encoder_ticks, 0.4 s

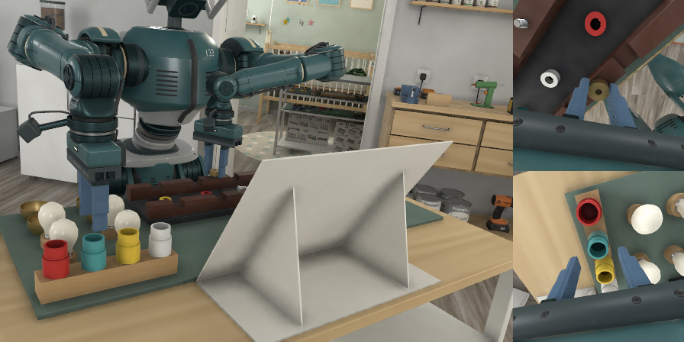R joints 107 38 -121 47 -67 85 -85, 596 -404 132, 0 0 -100, -100 2 0, 54. L joints 102 13 -102 116 -84 77 -138, 312 -13 72, 0 0 -100, -87 -50 0, 27. Torso joints 315. Base. Camera 1290 -630 444, -76 58 -30, 58 81 10
3271,2485,675,2585,1291,3018,1083,54,3203,2191,889,3369,1096,2922,472,27,315,0,0,2048

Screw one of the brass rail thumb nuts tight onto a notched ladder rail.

3270,2485,675,2585,1291,3018,1083,54,3185,2194,904,3369,1084,2940,137,15,315,0,0,2048
